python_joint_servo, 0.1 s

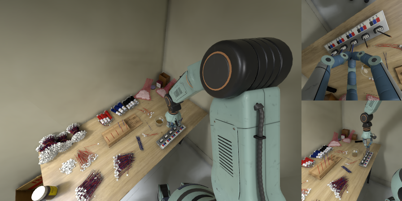R joints -10 28 118 -13 32 -46, 394 44 141, -6 -11 -99, 39 91 -13, 0, tips 0 -9 147, 6 3 146, -5 3 145. Torso joints 288. Base. Camera 49 206 796, 65 -3 -76, -5 -100 0
arm.servo_j([-0.169, 0.487, 2.058, -0.231, 0.567, -0.801])
arm.gripper.move(0.000)
arm.move_thumb(0.000, -0.009, 0.147)
arm.move_index(0.006, 0.003, 0.146)
arm.move_middle(-0.005, 0.003, 0.145)
torso.move(0.288)
base.move(0.000, 0.000, 0.000)

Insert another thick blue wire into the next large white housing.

arm.servo_j([-0.168, 0.503, 2.057, -0.237, 0.552, -0.795])
arm.move_thumb(0.000, -0.003, 0.145)
arm.move_index(-0.001, -0.001, 0.142)
arm.move_middle(0.002, -0.001, 0.141)
